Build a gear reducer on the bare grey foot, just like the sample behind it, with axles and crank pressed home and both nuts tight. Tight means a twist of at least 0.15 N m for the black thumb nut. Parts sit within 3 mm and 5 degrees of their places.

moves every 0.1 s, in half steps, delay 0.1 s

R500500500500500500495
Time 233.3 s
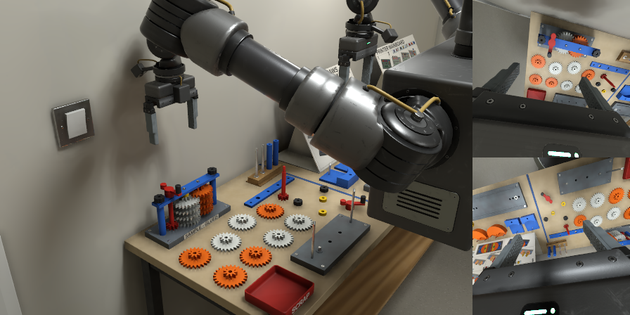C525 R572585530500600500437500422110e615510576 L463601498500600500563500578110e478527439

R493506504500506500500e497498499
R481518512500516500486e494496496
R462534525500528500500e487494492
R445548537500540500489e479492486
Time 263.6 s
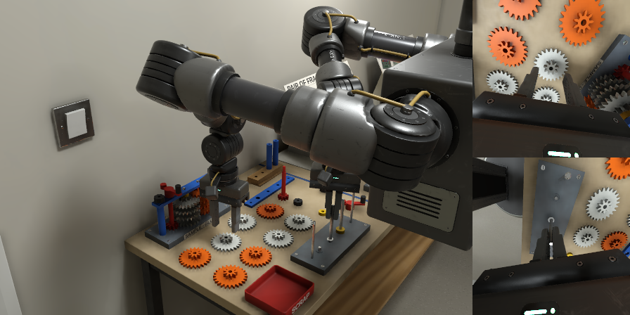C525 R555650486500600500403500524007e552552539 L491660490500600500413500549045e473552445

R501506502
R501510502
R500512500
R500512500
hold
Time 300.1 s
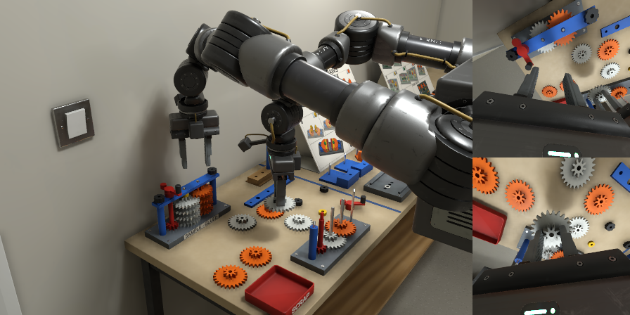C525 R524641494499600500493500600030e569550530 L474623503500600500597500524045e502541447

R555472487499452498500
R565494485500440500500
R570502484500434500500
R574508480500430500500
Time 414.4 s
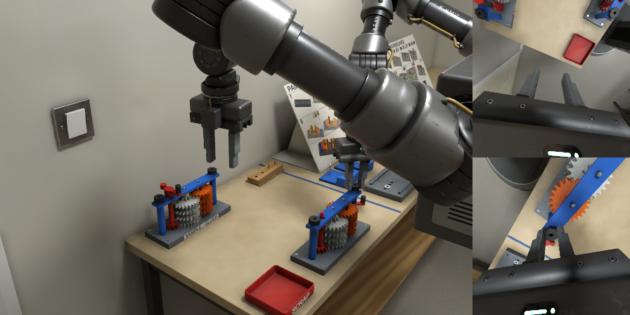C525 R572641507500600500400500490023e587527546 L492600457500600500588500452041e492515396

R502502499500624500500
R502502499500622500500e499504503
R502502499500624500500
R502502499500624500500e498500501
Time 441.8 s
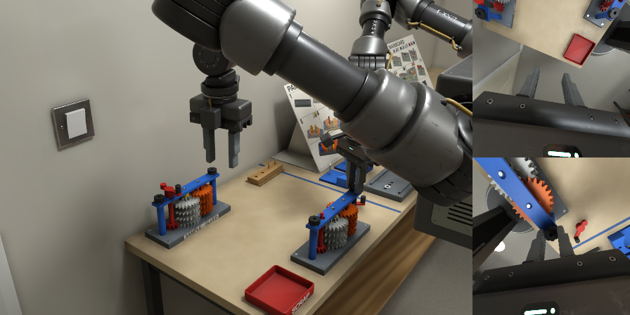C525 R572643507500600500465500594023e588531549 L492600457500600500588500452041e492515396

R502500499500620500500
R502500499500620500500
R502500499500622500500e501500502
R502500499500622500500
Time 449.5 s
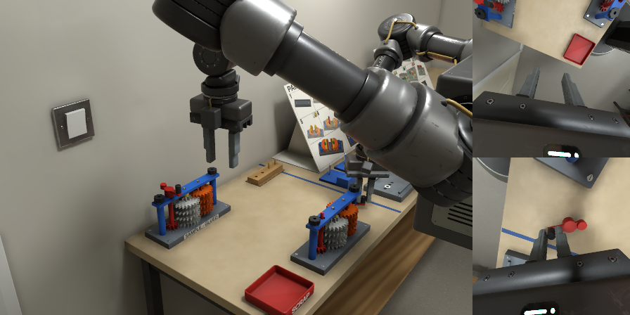C525 R585665531500600500400500504013e610562575 L492600457500600500588500452041e492515396

R502496499
R502480499
R499460498
R489436493500502500500e495440491
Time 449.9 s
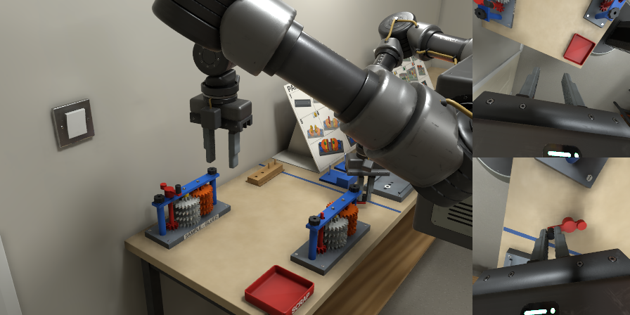C525 R585663531500600500400500504013e610561575 L492600457500600500588500452041e492515396

R478418484500506500500
R457418465500512500500
R439428448500516500500
R428442439500520500500
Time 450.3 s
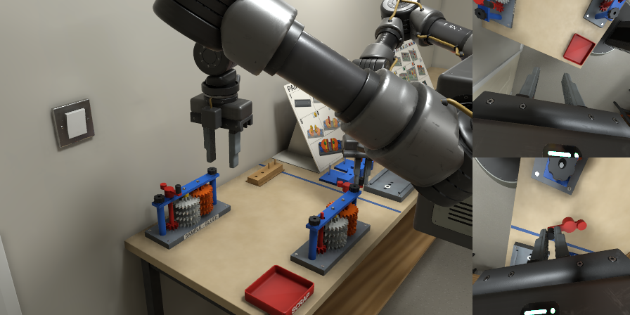C525 R580648526500600500401500510013e608548572 L493599457500600500588500452041e492515396

R422448435500522500500
R423452430500524500500e429460430
R429456424500524500500e432462427
R439462415500526500500e436472426
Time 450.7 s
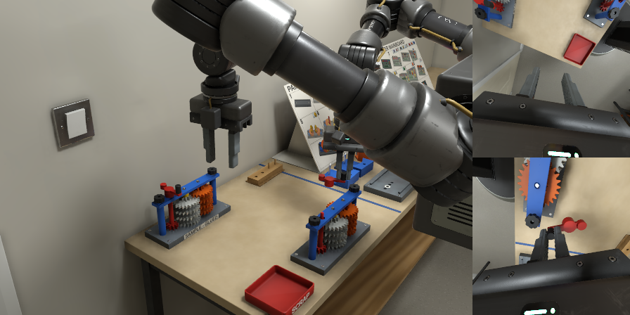C525 R564637512500600500403500525013e594539559 L492600457500600500588500452041e492515396

R446468404498528501500e437482422
R460478395498530501500
R471488392500532500500
R486498393500532500500
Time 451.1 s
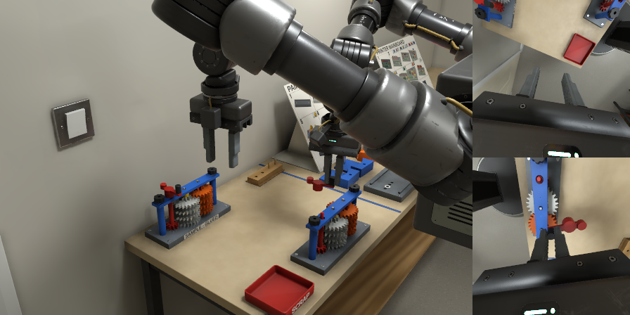C525 R555631493500600500410500544013e581534543 L492600457500600500588500452041e492515396

R495502399500530500500
R500506416498524501500
R503506438498518501500
R502502468
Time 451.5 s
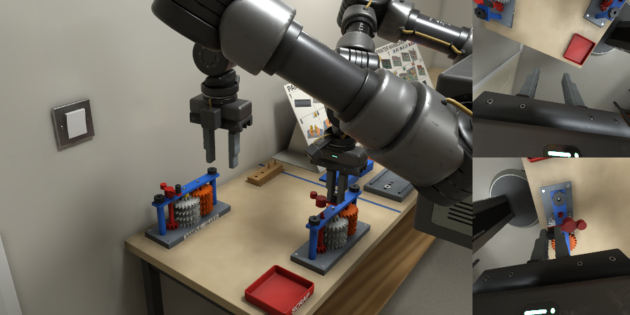C525 R554632474501600500420500561013e572536528 L492600456500600500588500452041e492515396

R502500487500504500500
hold
R500500500
hold
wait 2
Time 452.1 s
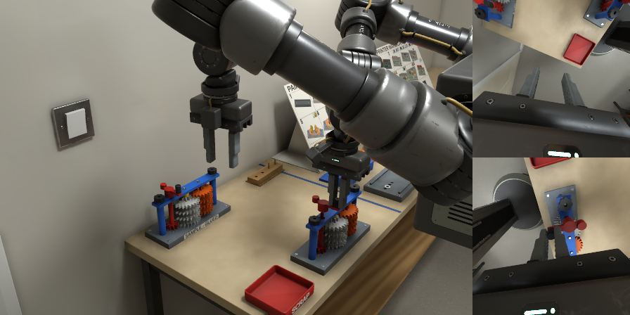C525 R554632471501600500422501563013e570537524 L492600457500600500588500452041e492515396

R501508502
R501516502
R501520502
R499516503
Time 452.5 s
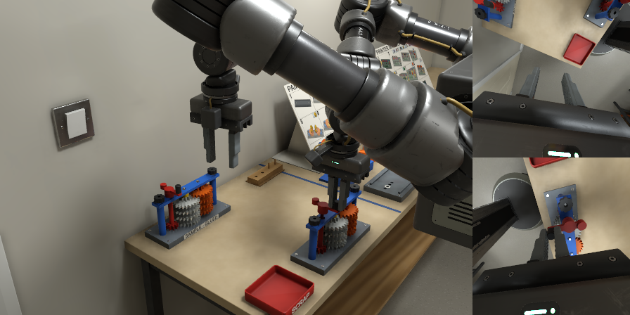C525 R554634471501600500422501563013e569538524 L492600457500600500588500452041e492515396

R500510500
hold
hold
hold
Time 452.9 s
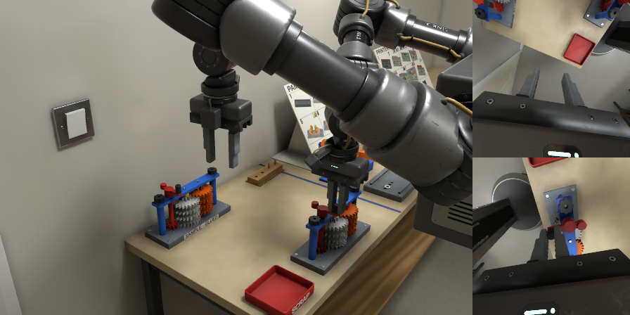C525 R554636471501600500422501563013e569540524 L492600457500600500588500452041e492515396

R500506500
R500514500
hold
hold
R501506502
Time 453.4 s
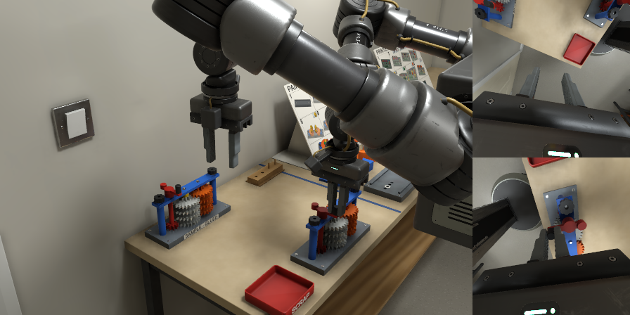C525 R554637471500600500422500563013e569541524 L492599457500600500588500452041e492515396

hold
R501506502500500500500
hold
hold
R501504502
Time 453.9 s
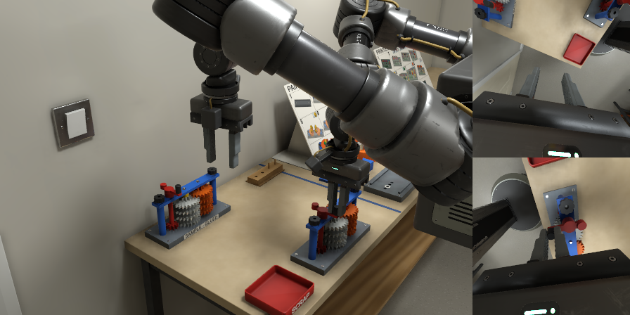C525 R554637471500600500422500563013e569541524 L493599457500600500588500452041e492515396

R501502502500500500514
R499502503500500500511
hold
R500500500
R502496499
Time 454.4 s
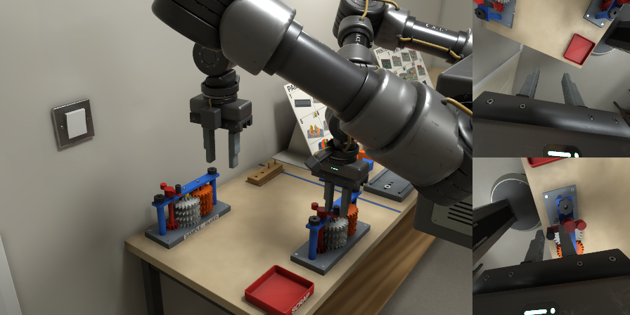C525 R554637472500600500422500563027e569541524 L492600457500600500588500452041e492515396

R502484499
R501468502
R499446509500500500515
R496432520e529444518
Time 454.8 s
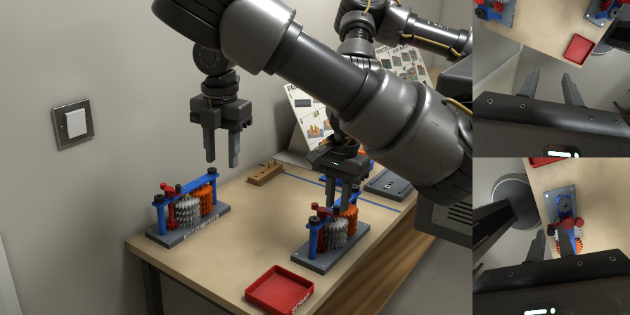C525 R554633472500600500422500563024e569539524 L492600457500600500588500452041e492515396

R491430545e541442535
R489434564500500500530
R487436578
R486438580499500498512
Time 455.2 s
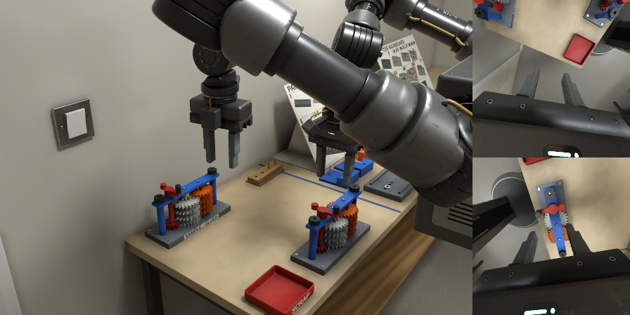C525 R552619481500600500422500563055e577528531 L492599457500600500588500452041e492515396

R486442574
R489450564500500500504
R492464547
R496474533
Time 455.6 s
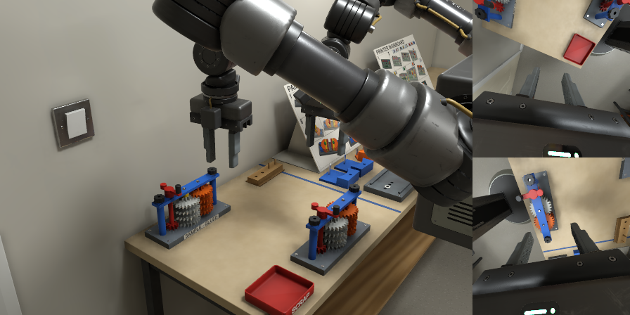C525 R549608495500600499422500563070e587521540 L492600457500600500588500452041e492515396

R497486518
hold
hold
hold
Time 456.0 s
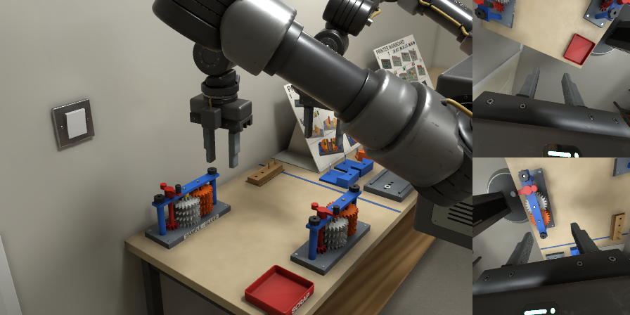C525 R549606499500600500422500563070e590519542 L492600457500600500588500452041e492515396

hold
hold
hold
hold
